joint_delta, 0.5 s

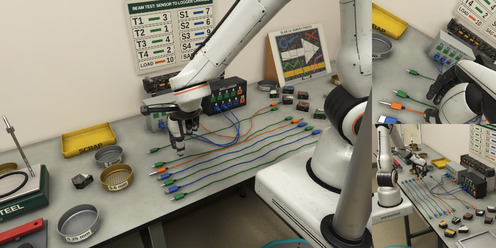R joints -56 5 132 -70 50 102, 409 310 73, 2 3 -100, 97 -26 1, 19, tips 21 46 177, 33 87 178, 9 86 178, -14 57 94, -30 55 85. Torso joints 468. Base. Camera -234 552 539, 80 -34 -49, -44 -90 -9

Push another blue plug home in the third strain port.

R475453564477409482500t500500500i500500500m500500500r500500500l500500500 B500500500
